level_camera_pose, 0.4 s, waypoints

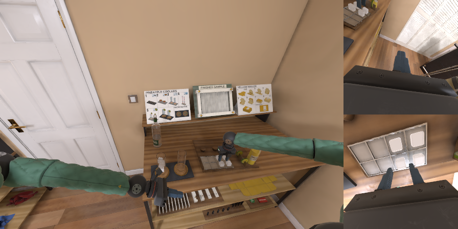R 381 725 557, 0 100 0, 100 0 8, 44. L 39 610 271, 94 35 -2, 9 -31 -95, 0. Base. Camera 802, 0 52 86, 100 0 0
R595681389500600500600500508044 L510652318594535498509469405000 B500500500

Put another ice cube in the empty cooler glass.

R595688389500600500600500508044
